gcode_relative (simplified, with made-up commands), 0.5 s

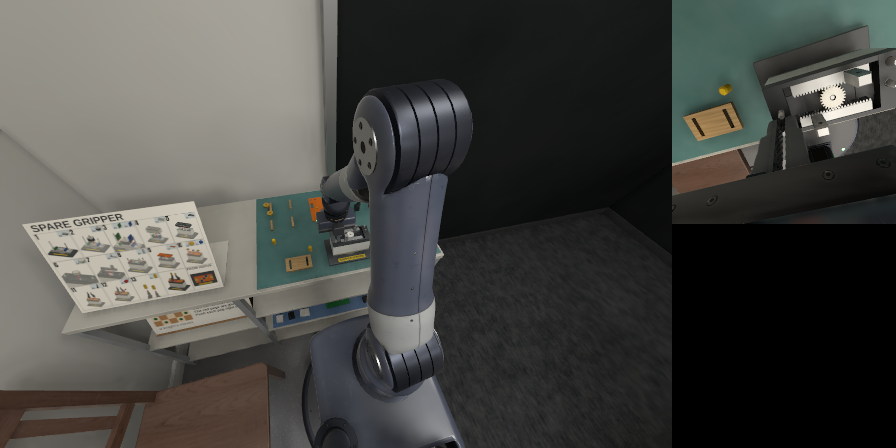R 423 51 122, 1 0 -100, -1 -100 0, 7. Base. Head -13 52. Camera 14 151 732, 60 -15 -79, -23 -97 1

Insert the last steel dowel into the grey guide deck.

G91 G1 X0.2 Y0.3 Z-1.0 A-0.1 B-0.1 C0.0 S21.7
